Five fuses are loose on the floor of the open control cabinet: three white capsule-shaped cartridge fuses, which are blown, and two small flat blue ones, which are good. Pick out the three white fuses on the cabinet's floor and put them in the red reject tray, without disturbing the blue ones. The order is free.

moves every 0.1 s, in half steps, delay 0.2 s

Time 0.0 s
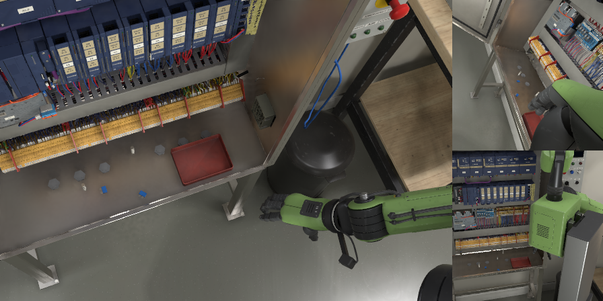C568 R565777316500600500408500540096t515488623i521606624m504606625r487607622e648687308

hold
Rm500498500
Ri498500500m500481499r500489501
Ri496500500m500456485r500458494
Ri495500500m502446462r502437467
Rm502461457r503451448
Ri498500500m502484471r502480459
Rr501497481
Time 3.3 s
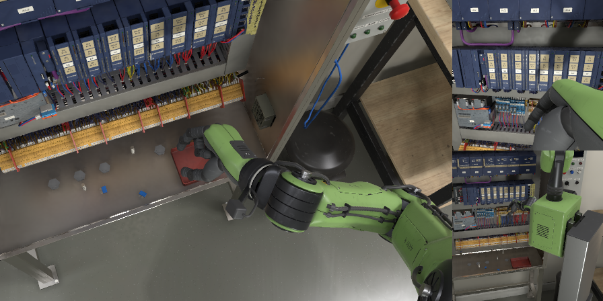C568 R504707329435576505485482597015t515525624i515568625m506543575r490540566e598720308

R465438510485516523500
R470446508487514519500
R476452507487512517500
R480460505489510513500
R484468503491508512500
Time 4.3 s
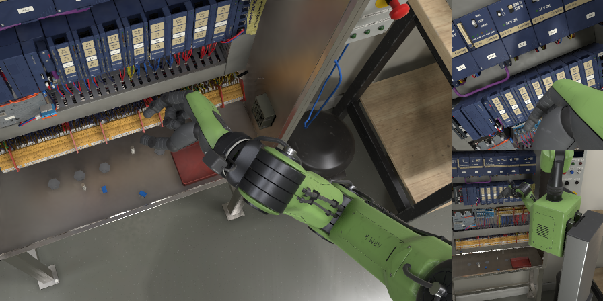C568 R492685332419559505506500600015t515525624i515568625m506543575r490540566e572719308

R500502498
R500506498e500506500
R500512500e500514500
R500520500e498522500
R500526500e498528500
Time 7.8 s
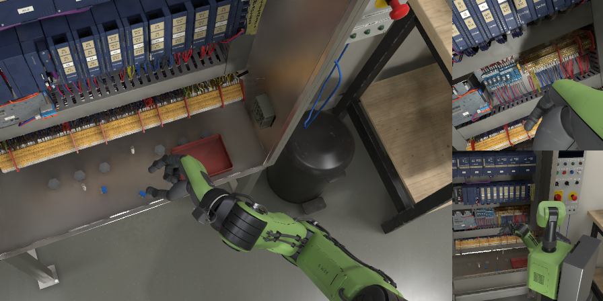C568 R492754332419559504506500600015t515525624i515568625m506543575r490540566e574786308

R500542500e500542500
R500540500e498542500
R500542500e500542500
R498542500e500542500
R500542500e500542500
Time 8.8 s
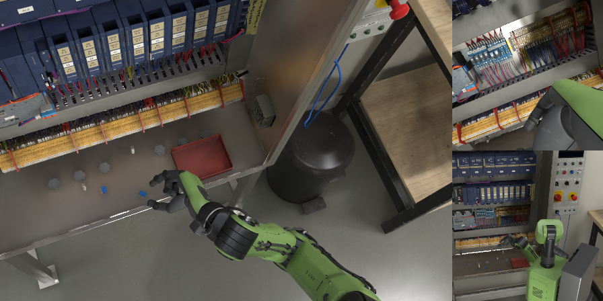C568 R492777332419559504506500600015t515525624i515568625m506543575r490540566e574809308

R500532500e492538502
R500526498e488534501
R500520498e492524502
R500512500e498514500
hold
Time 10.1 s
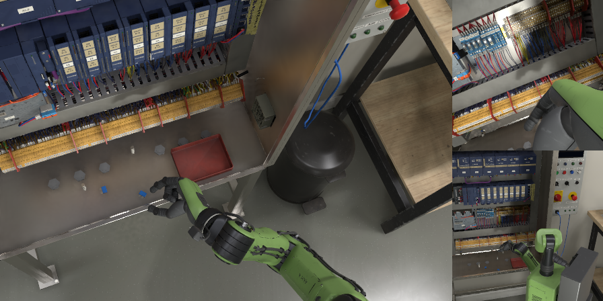C568 R492786331419559505506500600015t515525624i515568625m506543575r490540566e572819308

R500538500e498540500
R498546500e506544498
R500550500e510544499
R500546500e506542498
R500542500e502542500
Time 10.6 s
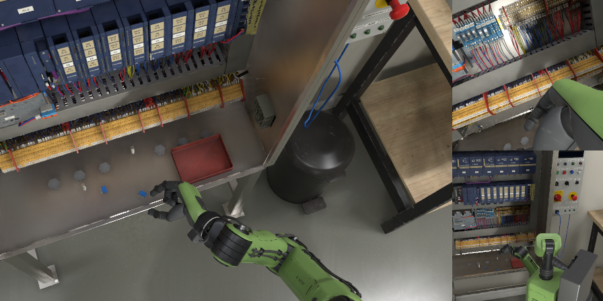C568 R492795331419559504505500600015t515525624i515568625m506543575r490540566e573829308

R500540500e500542500
R500542500e500542500
R500542500e500542500
R500542498e500542500
R500542498e500542500
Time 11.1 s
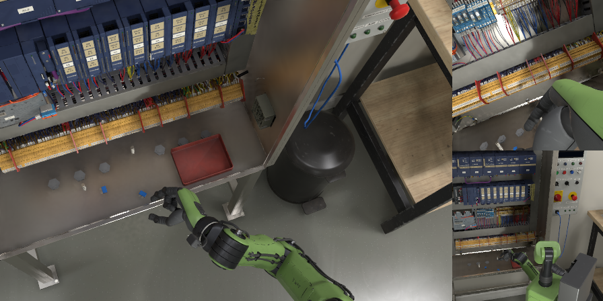C568 R492807332419559504506500600015t515525624i515568625m506543575r490540566e574840308

R500540500e498542500
R500542500e500542500
R500542500e500542500
R500542500e500542500
R500540500e500542500
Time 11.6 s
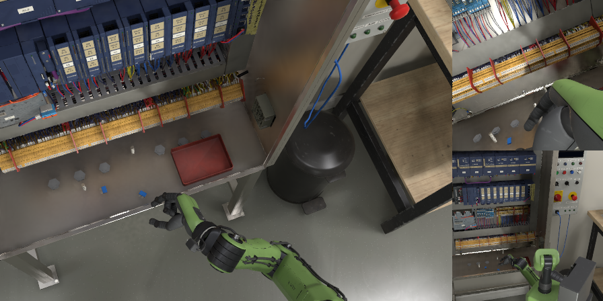C568 R492818331419559504505500600015t515525624i515568625m506543575r490540566e574852308

R500538500e496540500
R500528500e488536503
R500516498e488524503
hold
R500500500
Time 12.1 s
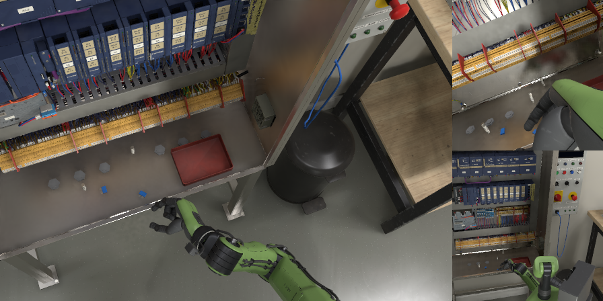C568 R492828332419559505506500600015t515525624i515568625m506543575r490540566e572861308

hold
hold
hold
R488504507
R473508517500498498500
R461514526502496496500
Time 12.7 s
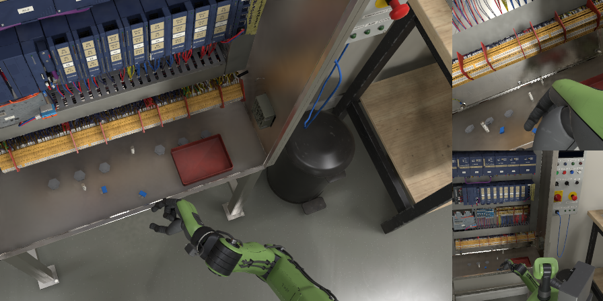C568 R492828332419559505506500600015t515525624i515568625m506543575r490540566e572861308

R450518531502496496500
R438522541502494496500
R428524546502494496500
R423526548504492496500
R423526548504492496500
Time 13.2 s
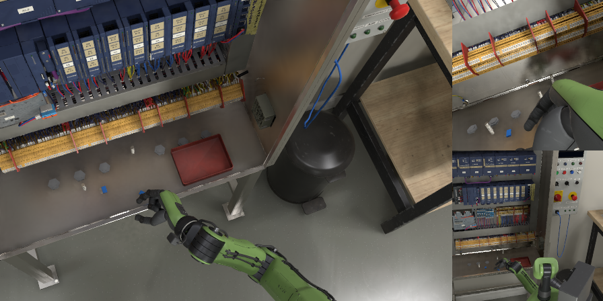C568 R476833341421562502501499600015t515525624i515568625m506543575r490540566e563860307

R432526547504494498500
R440522541504494498500
R450518533506494498500
R459514528
R467512522502498500500
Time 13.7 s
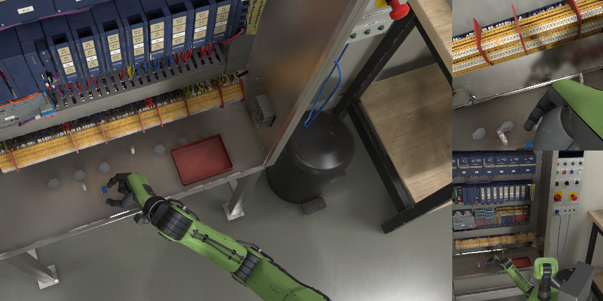C568 R460839351423564499494495600015t515525624i515568625m506543575r490540566e553856306

R475510517502498500500
R487504509502498500500
hold
hold
hold
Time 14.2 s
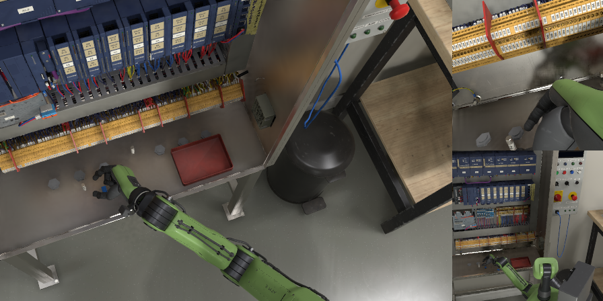C568 R453842356423564498492493599015t515525624i515568625m506543575r490540566e549854306

R488508503500498500500t500503500i500498500
R474516507i500497500m500500499
R468520508500496500500i500498500
R470518506500496500500t500503499i500497499
R476514503500496500500t500499500i500501500
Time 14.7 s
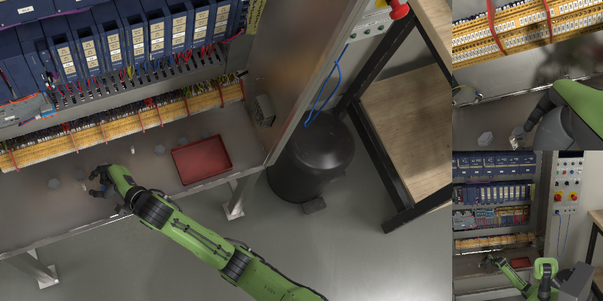C568 R448845357424564497490493599012t515528624i515566625m506543574r490540566e547853305

R484508501t500503500i500497500
R494506502t500501501i500499501m500500501
Rt500503500i500497500
R500502500t500504500i500496500
Rt500504500i500495500
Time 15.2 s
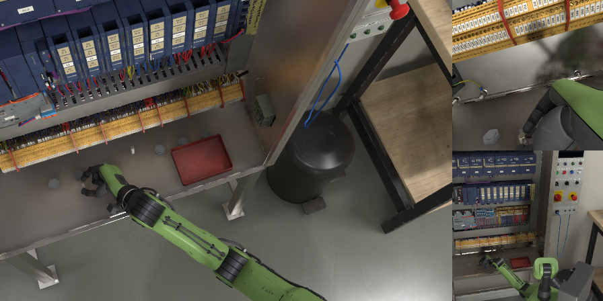C568 R445847357424564495488493599008t515531624i516564625m506543574r490540566e544852305

Rt500504500i500496500
Rt500504500i501495500
R504496500t500504500i501495500
R508490500t500501500i500499500
R514484501500502500500t501505498i501495498m500500498r500500499
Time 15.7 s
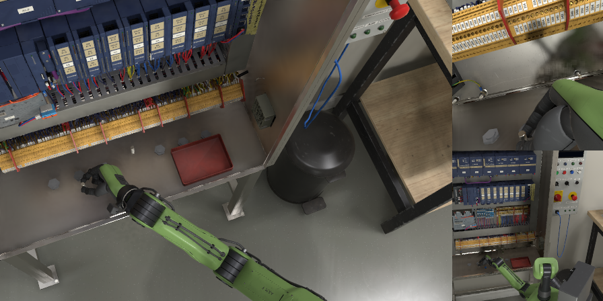C568 R445847357424564496488493599000t515535625i516558626m506543575r490540566e544852305

R516480501500504500500t501509497i501492497m500500497r500500497
R516480501t501508497m500500497
R510486499t501509497i501492497m500500497r500500497
R504494498m500500497r500500497
Rm500500497
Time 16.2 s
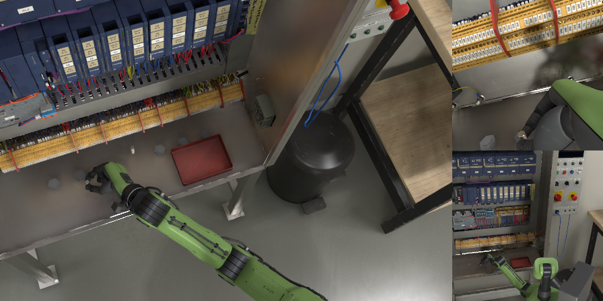C568 R448843357424564497491493599000t515536624i516557625m506543571r490540563e546852306

Rm500500497r500501497
hold
R502498500t501508498m500500497r500501497
R514494507498504502500
R529488514498508502500m500500497r500501498
R545486518498512504500
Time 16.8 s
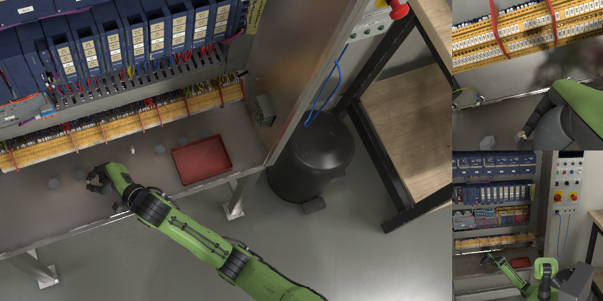C568 R450842358423564498492493599000t515536624i516557625m506544566r490542557e547852307

R557484521496516504500
R569482526496518502500m500501498r500501499
R579482528496522502500
R587484531498524502500
R589488531498524502500
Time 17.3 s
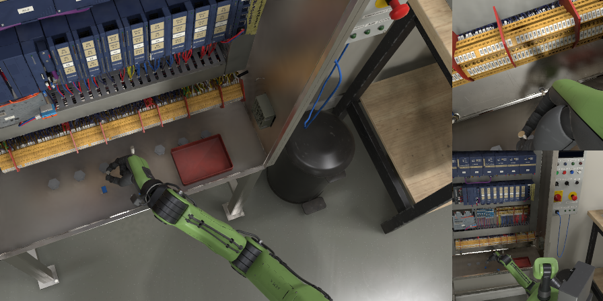C568 R466837365422562508508496600000t515536624i516557625m507545563r490543556e558853313

R591490529498526500500
R593492527498526498500
R591494527500526496500
R589498527502526496500
R583506524502526496500
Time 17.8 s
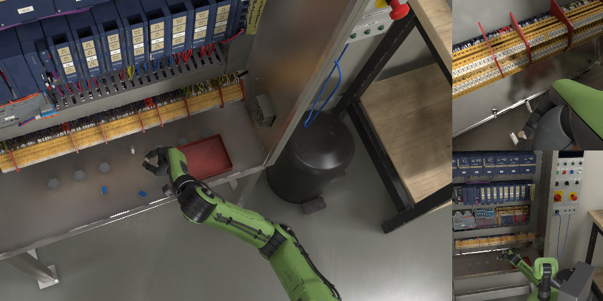C568 R491835373426562526531497595000t515536624i516557625m507545563r490543555e577850323

R577514522502522496500
R561524517502518496500
R547532514500512496500
R532536510
R518534507
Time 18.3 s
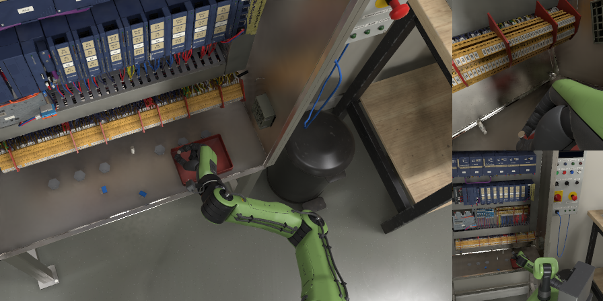C568 R510840379434564540548494588000t515536624i516557625m507545563r490543555e595844329

R510528505
R504522502
R502512500500498500500
hold
hold
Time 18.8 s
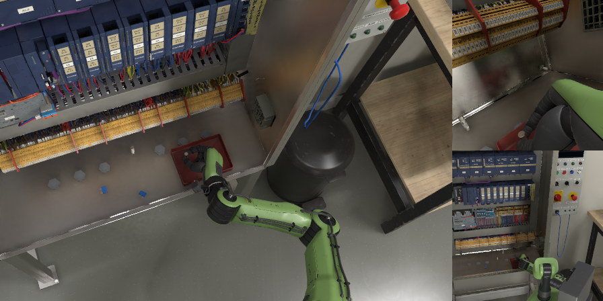C568 R512846380434564540548494588000t516536624i516557625m507545563r490543555e601843328

hold
Rt500504499i500496499
R500500500t499500500i500499500
Rt500498500i500501500
R500496500t500497500i500502500
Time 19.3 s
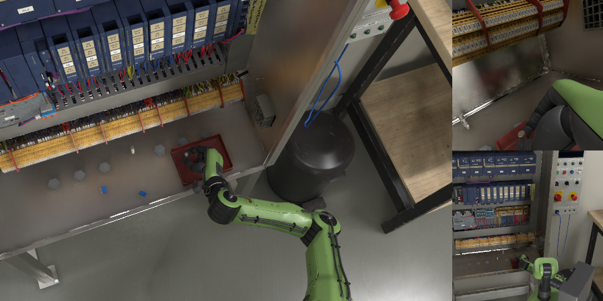C568 R512846380434564540548494588000t515536624i516557626m507545563r490543555e601843328

R504486496500504500500t500496500i499504500
R506472494500506500500t500493500i499508500m500500502r500499502
R498460496500506500500t500493500i499508500m500497504r500499505
R486452497m500500505r500499505
R468464504500496500500m500500504r500499505
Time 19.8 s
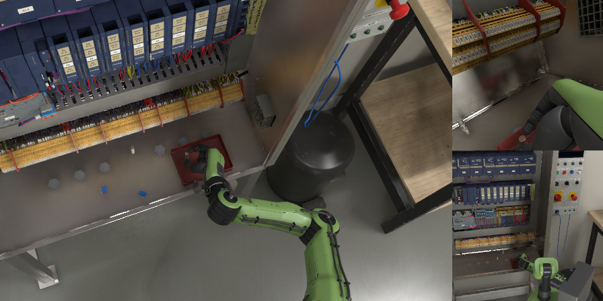C568 R513841379436564542551494586012t515528624i515565625m507544565r490542558e598842329

R453480510500488500500i500501500m500502505r500499505
R451494512500486500500m500500506r500499504
R459498510500488500500r500499503
R478500505m499499503
R492500502
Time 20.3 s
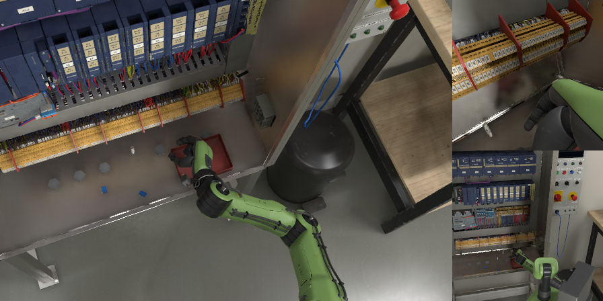C568 R502836381433564536543494590015t515526624i515568626m507544573r490541565e586845328

hold
hold
R488504499500496500500
R472510499500490500500
R456516500500486500500
R446518499500484500500
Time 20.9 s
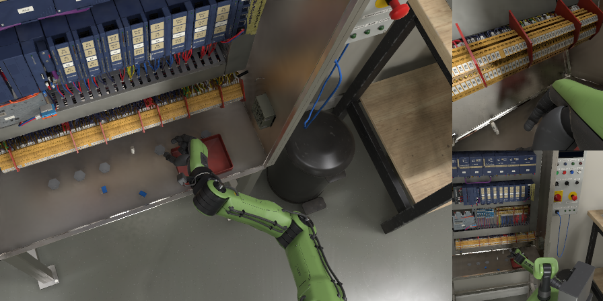C568 R499837381432564534540494591015t515526624i515568626m506543574r490540566e583847327

R446516499502482500500
R450514499502484500500
R462512500502488500500
R470508498502492500500
R484504499
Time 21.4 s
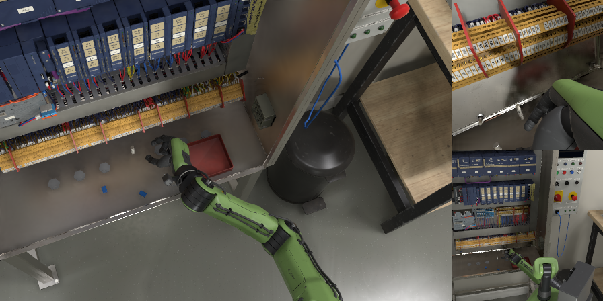C568 R486841381427564524527494596015t515526624i515568626m506543574r490540566e574850322

R494500500500498500500
hold
hold
R490506507500498500500t500501500i500499500
R477514515500496500500t500505499i500495499m500500499r500500499
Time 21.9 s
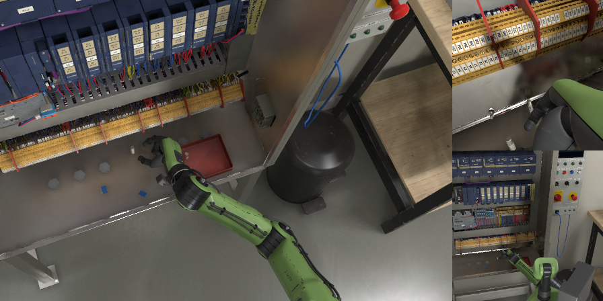C568 R483842381427564522524493597015t515526624i515568626m506543574r490540566e572850322

R471518517500494500500t500502500i500498500m500501500r500500501
R471520513500494500500t500504499i500496499r500500499
R478514509t500499500i500501500m500500501r500500501
R486510507500498500500t500502500i500497500
R494506504t500502501
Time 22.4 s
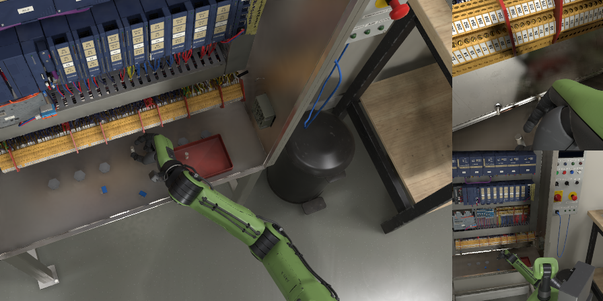C568 R476846384426565519519493598010t515530624i515564625m506544574r490540566e567850320

Rt500503500i500496500
R500500500t499504500i500496500
Rt499504500i500496500
Rt500504500i500496500
Rt500504500i500496500
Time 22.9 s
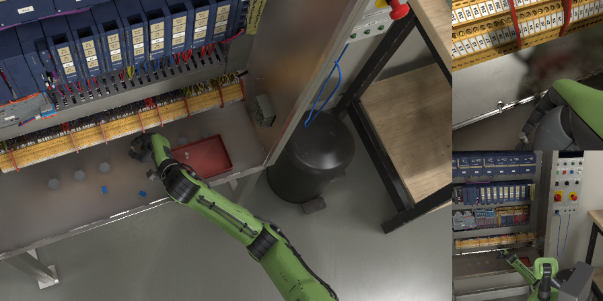C568 R475847384426565519519493598003t515534624i516560625m506543574r490540566e566850320

R504494498t500504500i500495500
R508488496t501503499i501497499r500500499
R512482497500502500500t501507497i501493497m500500497r500500497
R516480495500504500500t501508497i501492497
R514482495500504500500t501510497i501492497m500500497r500500497
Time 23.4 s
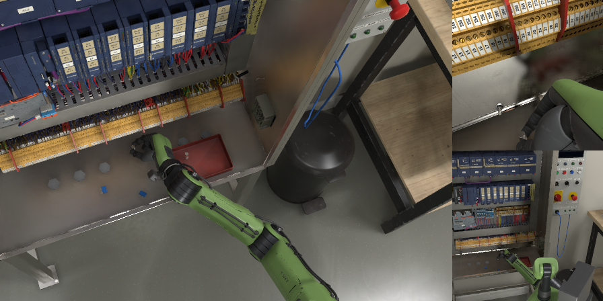C568 R477845384426564520520493598000t515536624i516557625m506543573r490540565e567850321

R510488497m500500497r500500497
R504494498m500500497r500500497
Rm500500497r500500497
hold
Rt501509498m500500497r500501497
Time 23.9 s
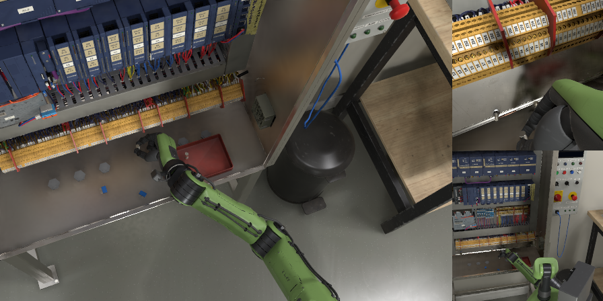C568 R479842383427564521522493597000t515536624i516557625m506544569r490540560e569850322

hold
Rm500500497r500501498
hold
Rt501509497m500501497r500501499
hold
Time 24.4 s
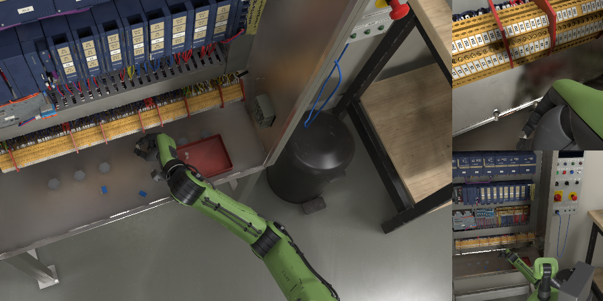C568 R479842383427564521522493597000t515536625i516557625m506544565r490542557e569850322

hold
R518498497498506502500
R538494496496512504500
R554488497496516502500
R566484497498520502500
R582478500500524502500
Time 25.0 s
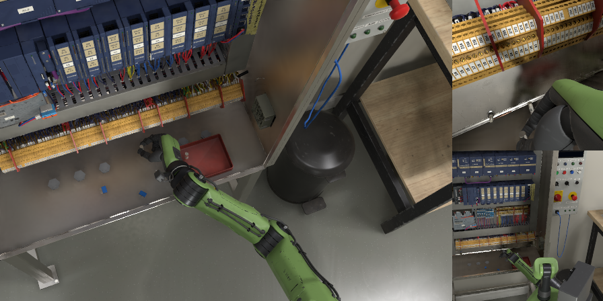C568 R484841383427564524528495596000t515536624i516557625m506545563r490542556e574849323

R592474505500528500500
R592478507502530498500
R588488503502528498500
R574510494502522496500
R557530489500514498500
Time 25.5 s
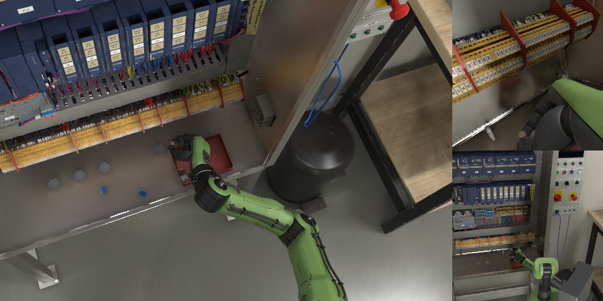C568 R507836384434563542550495587000t515536624i516557625m506545563r490542556e592842330

R535540490
R518540493
R508534496498498498500
R504524498
R502514500
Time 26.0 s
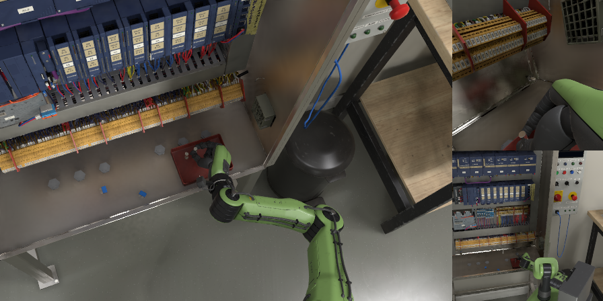C568 R519844382439564547557494582000t515536624i516557625m506545563r490542556e604839330

R500504500
hold
hold
Rt500504499i501496499
R500500500t500499500i500499500
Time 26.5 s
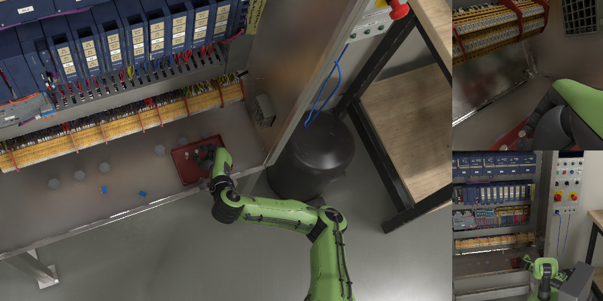C568 R519846382439564546556494583000t516537624i516557625m506545563r490542556e604840330

Rt500498500i500501500
R500498498t500497500i500503500
R504486496500504500500t500497500i499504500
R504472494500506500500t500493500i499508500m500500502r500499502
R498458498500506500500t500493500i499507500m500497504r500499505
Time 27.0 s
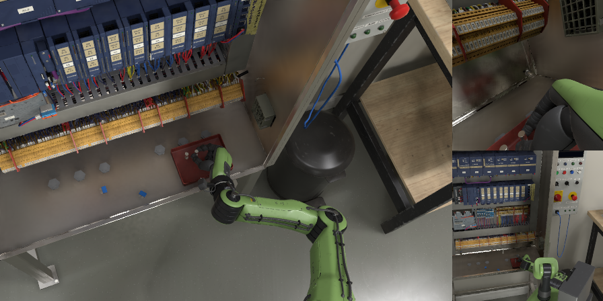C568 R519846382439564546557494582004t515534625i516559625m506545563r490542556e604839330

R490454505500506500500m500500505r500498506
R473464519500498502500i500502500m500500504r500499506
R458482530500492500500i500501500m500502505r500499504
R458494530500490500500m500500506r500500503
R467498524500490500500
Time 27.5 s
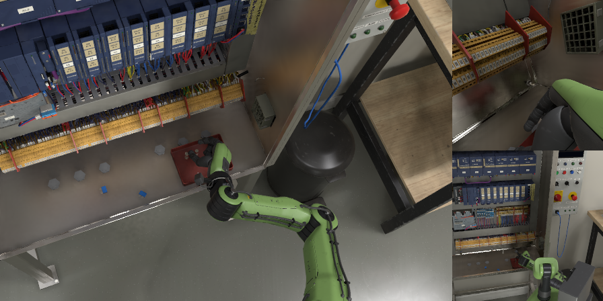C568 R516837384440564548558495581014t515526625i515568625m506544568r490540564e594841331

R481498513m500499503
hold
R500500500
hold
R500502500
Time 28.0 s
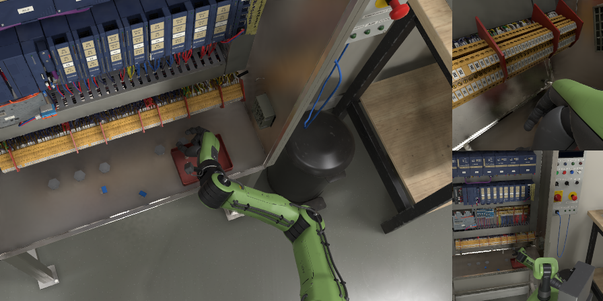C568 R510836388438564544554495584015t515526625i515568625m506543574r490540566e590842331

R492508506500498502500
R479516513500494504500
R467522520500492506500
R459526528500490508500
R452526534502486508500
R450526537504484506500
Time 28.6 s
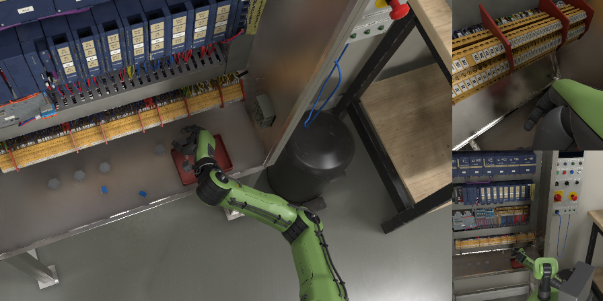C568 R504840392433563541550497587015t515526625i515568625m506543574r490540566e587844329

R456518536506484504500
R462512532508486502500
R471504525508488502500
R481500519506492500500
R491498510504496500500
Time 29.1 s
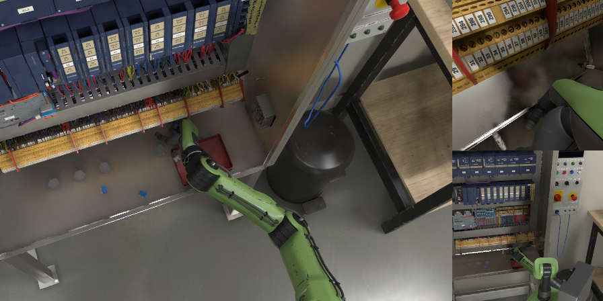C568 R492845401426558534538495592015t515526625i515568625m506543574r490540566e579845327

R498498504
hold
hold
R490502507500498500500t500501500
R475506517500496500500t500505499i500495499m500500499
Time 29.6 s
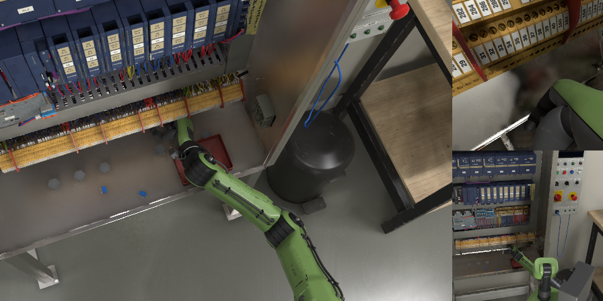C568 R490845402425557533535493593015t515526625i515568625m506543574r490540566e578845328

R467508520500496500500t500502500i500497500m500501500
R469508520500496500500t500504499i500496499
R475506515500496500500t500499500i500501500m500500501
R484504507t499502500i500497500
R492502504t499503501
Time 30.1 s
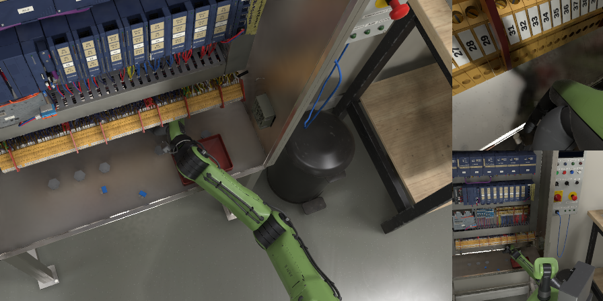C568 R483847407424557530532493595009t516530624i515564625m507544574r490540566e569844327

R498502502500500500500
Rt500504500i500496500
Rt500506500
Ri500496501
R502498498t500505500i500496500
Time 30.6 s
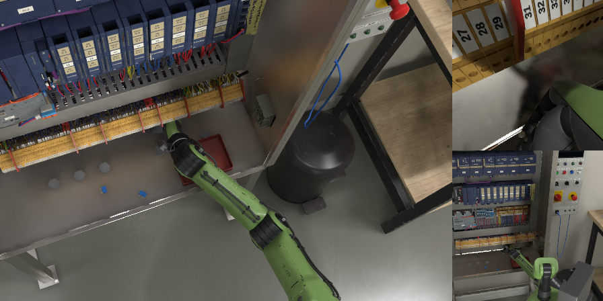C568 R482847407423557529531493595002t515535625i516560625m507543574r490540566e568844327

R506494494t500502499i500498499
R511490489500502500500t501506497i501494497m500500498r500500499
R517484481500504500500t501510497i501492497m500500497r500500497
R521480475t501509497m500500497
R519480475500504500500m500500497r500500497
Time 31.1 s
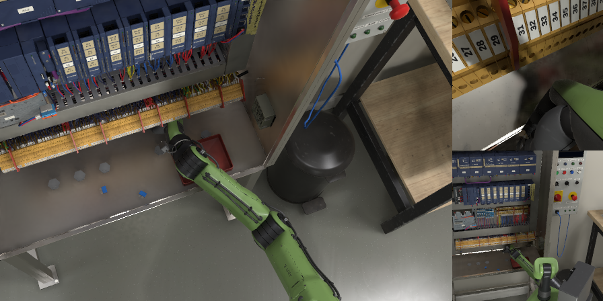C568 R484845405424557530532493594000t515537624i516558625m507544573r490540564e571844327

R515488481m500500497r500500497
R507494490m500500497
Rm500500497r500500497
hold
Rm500500497r500501497
